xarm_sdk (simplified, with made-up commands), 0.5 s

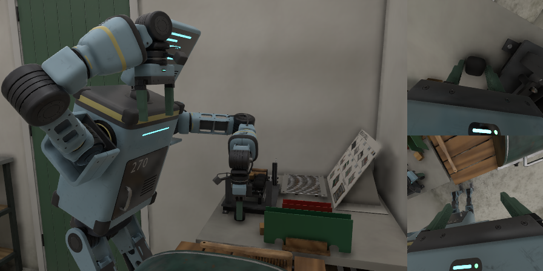R 325 -266 442, 0 0 -100, 0 -100 0, 110. L 411 138 26, 0 0 -100, -28 96 0, 49. Base. Camera 772 -968 532, -41 90 -18, 91 41 -2
right.set_servo_cartesian([325.1, -266.4, 441.7, -180.0, -0.2, 0.0])
right.set_gripper_position(850)
left.set_servo_cartesian([410.9, 137.7, 25.7, 180.0, 0.3, -163.6])
left.set_gripper_position(375)
base.move(0.0, 0.0, 0.0)

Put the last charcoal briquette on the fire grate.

right.set_servo_cartesian([325.2, -266.4, 441.6, -180.0, -0.2, 0.0])
left.set_servo_cartesian([410.9, 137.7, 24.6, 180.0, 0.3, -163.6])
left.set_gripper_position(292)
